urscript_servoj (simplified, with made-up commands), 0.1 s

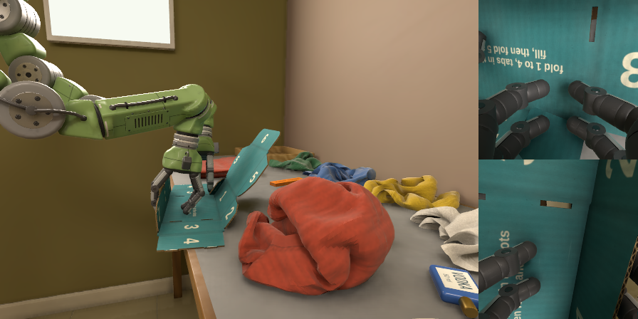R joints -17 3 44 52 126 144 -40, 474 -65 20, -20 -1 -98, -98 -1 20, 48, tips 19 -26 143, 18 38 147, -18 34 146, -18 -25 144. L joints -6 20 24 56 66 -124 -45, 569 54 33, -5 -37 -93, 13 92 -38, 16, tips 18 16 146, 18 -16 146, -18 -15 146, -18 16 146. Torso joints 768. Base. Camera 428 -741 241, 30 94 -16, 95 -30 0
right: servoj([-0.2912, 0.0531, 0.7741, 0.9161, 2.2040, 2.5115, -0.6973])
right: rq_move(159)
right: set_thumb([0.019, -0.026, 0.143])
right: set_index([0.018, 0.038, 0.147])
right: set_middle([-0.018, 0.034, 0.146])
right: set_ring([-0.018, -0.025, 0.144])
left: servoj([-0.1012, 0.3407, 0.4241, 0.9767, 1.1501, -2.1721, -0.7841])
left: rq_move(224)
left: set_thumb([0.018, 0.016, 0.146])
left: set_index([0.018, -0.016, 0.146])
left: set_middle([-0.018, -0.015, 0.146])
left: set_ring([-0.018, 0.016, 0.146])
set_torso([0.768])
set_base([0.000, 0.000, 0.0000])

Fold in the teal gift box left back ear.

right: servoj([-0.2875, 0.0739, 0.7439, 0.8989, 2.2214, 2.4938, -0.6910])
right: rq_move(147)
right: set_thumb([0.019, -0.036, 0.146])
right: set_index([0.018, 0.034, 0.147])
right: set_ring([-0.018, -0.034, 0.146])
left: servoj([-0.0763, 0.3475, 0.4225, 0.9675, 1.1562, -2.1812, -0.8022])
left: rq_move(223)
left: set_middle([-0.018, -0.017, 0.147])
left: set_ring([-0.018, 0.016, 0.147])
set_base([0.000, 0.000, 0.0001])
